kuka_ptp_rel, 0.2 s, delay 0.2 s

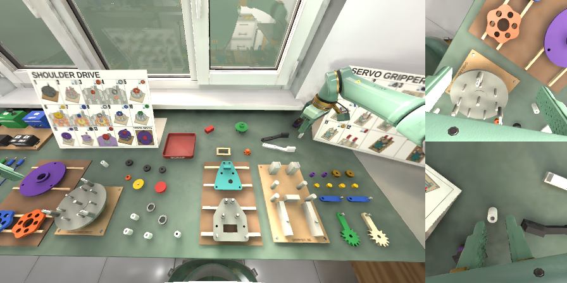R joints 95 45 -85 59 -126 101 131, 637 -394 56, -1 1 -100, -53 85 1, 26. L joints 94 112 -78 129 -120 107 95, 312 481 158, 0 0 -100, 93 37 0, 110. Torso joints 189. Base. Head 0 51. Camera 212 0 495, 63 0 -78, 0 -100 0

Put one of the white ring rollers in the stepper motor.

R: PTP_REL {A1 -0.90, A2 -0.50, A3 0.21, A4 -0.95, A5 0.16, A6 -1.03, A7 0.00}
